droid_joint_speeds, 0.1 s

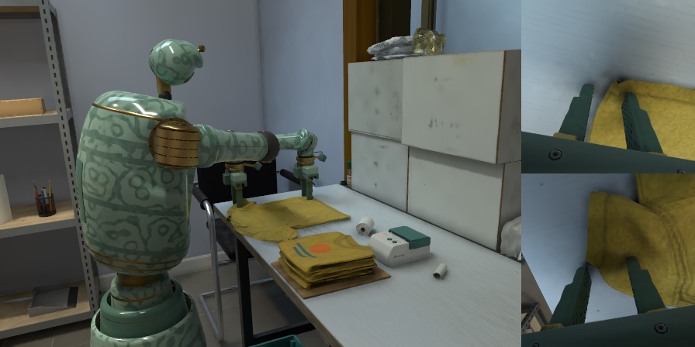R joints 95 -22 -99 73 112 -98 127, 383 192 766, 0 2 -100, 0 -100 -2, 38. L joints 85 17 -69 61 102 -113 77, 644 140 765, 1 0 -100, 0 -100 0, 31. Torso joints 194. Base. Camera -53 -1219 1228, 34 91 -24, 93 -37 -6

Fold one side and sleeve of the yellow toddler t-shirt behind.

[-0.02, -0.01, -0.01, -0.03, -0.01, 0.01, -0.02, 0.65, 0.00, 0.00, 0.00, -0.01, 0.00, 0.00, -0.01, 0.72, 0.000, 0.000, 0.000, 0.00]
